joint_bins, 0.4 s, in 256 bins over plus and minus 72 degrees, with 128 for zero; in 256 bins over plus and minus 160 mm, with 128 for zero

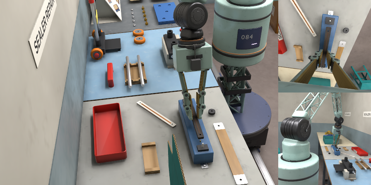R joints 35 44 109 38 16 -70, 740 -421 906, 30 -1 -95, 1 100 -1, 19. Torso joints 158. Camera 1638 -638 1684, -80 3 -59, 9 99 -8

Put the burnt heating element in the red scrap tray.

136 130 120 120 135 129 13 128
